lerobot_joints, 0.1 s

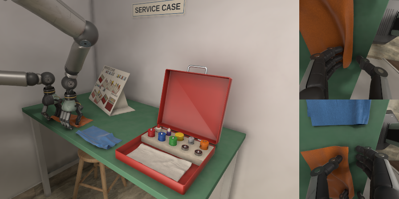R joints 63 8 -116 73 -56 -15 -25, 428 -32 19, -3 0 -100, -100 -2 3, 34, tips 0 -26 144, 23 25 147, 0 25 146, -23 25 147. L joints -4 2 -14 90 -10 -85 24, 424 147 20, 1 1 -100, -100 -1 -1, 34, tips 0 27 145, 23 -25 147, 0 -25 146, -23 -24 146. Torso joints 924. Base. Camera -140 -882 481, 81 50 -31, 54 -84 2
{"right_j1.pos": 63.5, "right_j2.pos": 7.9, "right_j3.pos": -115.6, "right_j4.pos": 72.9, "right_j5.pos": -55.5, "right_j6.pos": -15.5, "right_j7.pos": -25.2, "right_grip.pos": 27, "right_thumb_x.pos": 0.0, "right_thumb_y.pos": -26.4, "right_thumb_z.pos": 144.4, "right_index_x.pos": 23.0, "right_index_y.pos": 25.3, "right_index_z.pos": 146.7, "right_middle_x.pos": 0.0, "right_middle_y.pos": 25.1, "right_middle_z.pos": 146.2, "right_ring_x.pos": -23.0, "right_ring_y.pos": 24.9, "right_ring_z.pos": 146.7, "left_j1.pos": -3.7, "left_j2.pos": 2.4, "left_j3.pos": -13.9, "left_j4.pos": 90.0, "left_j5.pos": -10.0, "left_j6.pos": -85.2, "left_j7.pos": 24.4, "left_grip.pos": 27, "left_thumb_x.pos": 0.0, "left_thumb_y.pos": 26.7, "left_thumb_z.pos": 144.7, "left_index_x.pos": 23.0, "left_index_y.pos": -24.9, "left_index_z.pos": 146.8, "left_middle_x.pos": 0.0, "left_middle_y.pos": -24.6, "left_middle_z.pos": 146.4, "left_ring_x.pos": -23.0, "left_ring_y.pos": -24.2, "left_ring_z.pos": 146.2, "t1.pos": 924.3, "forward.pos": 0.0, "left.pos": 0.0, "turn_left.pos": 0.0}

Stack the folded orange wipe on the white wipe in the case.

{"right_j1.pos": 63.4, "right_j2.pos": 7.8, "right_j3.pos": -115.7, "right_j4.pos": 72.5, "right_j5.pos": -55.5, "right_j6.pos": -15.3, "right_j7.pos": -25.4, "right_grip.pos": 26, "right_thumb_x.pos": 0.0, "right_thumb_y.pos": -27.0, "right_thumb_z.pos": 144.7, "right_index_x.pos": 23.0, "right_index_y.pos": 23.3, "right_index_z.pos": 146.7, "right_middle_x.pos": 0.0, "right_middle_y.pos": 24.1, "right_middle_z.pos": 146.2, "right_ring_x.pos": -23.0, "right_ring_y.pos": 23.9, "right_ring_z.pos": 146.7, "left_j1.pos": -3.7, "left_j2.pos": 2.3, "left_j3.pos": -13.8, "left_j4.pos": 90.0, "left_j5.pos": -10.0, "left_j6.pos": -85.1, "left_j7.pos": 24.4, "left_grip.pos": 26, "left_thumb_x.pos": 0.0, "left_thumb_y.pos": 25.7, "left_thumb_z.pos": 144.7, "left_index_x.pos": 23.0, "left_index_y.pos": -23.0, "left_index_z.pos": 145.8, "left_middle_x.pos": 0.0, "left_middle_y.pos": -23.6, "left_middle_z.pos": 146.4, "left_ring_x.pos": -23.0, "left_ring_y.pos": -23.5, "left_ring_z.pos": 146.3, "t1.pos": 924.1, "forward.pos": 0.0, "left.pos": -0.1, "turn_left.pos": 0.0}
